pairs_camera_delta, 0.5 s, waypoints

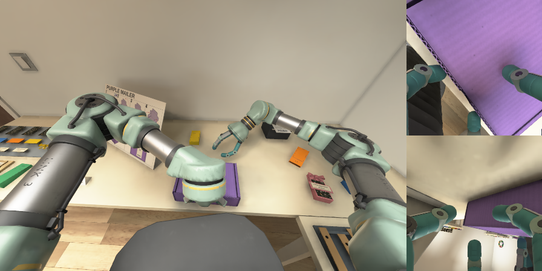R 69 58 603, -72 66 22, 15 45 -88, 49, tips 0 -32 147, 28 17 146, -28 17 146. L 9 190 460, 3 48 88, 8 -87 48, 74, tips 0 45 146, 39 -23 146, -39 -23 146. Base. Head -7 40. Camera 514, 0 -76 -65

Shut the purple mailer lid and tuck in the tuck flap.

R: position x=+39 y=-31 z=-27 rotation rx=-0.1 ry=+0.0 rz=-0.1 grip=-1 thumb thumb_x=+0 thumb_y=+0 thumb_z=+0 index index_x=+0 index_y=+0 index_z=+0 middle middle_x=+0 middle_y=+0 middle_z=+0 | L: position x=+1 y=-11 z=+13 grip=+1 thumb thumb_x=+0 thumb_y=+0 thumb_z=+0 index index_x=+1 index_y=+0 index_z=+1 middle middle_x=+0 middle_y=+1 middle_z=+0 | base forward=+0 left=+0 turn_left=+0.0
